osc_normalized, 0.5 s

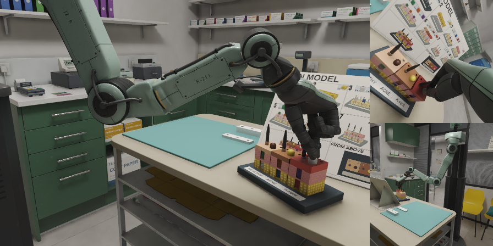R 406 -502 122, -11 -33 -94, 94 -34 1, 0, tips 18 50 148, 22 62 150, 8 52 84, -13 49 75. Base. Camera -218 -681 347, 71 65 -27, 67 -74 1

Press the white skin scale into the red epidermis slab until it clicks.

[-0.001, -0.004, -0.029, 0.000, 0.000, 0.000, 1.00, -0.017, -0.075, 0.051, -0.019, 0.073, 0.056, 0.000, 0.007, -0.016, 0.000, 0.006, -0.017, 0.000, 0.000, 0.000]
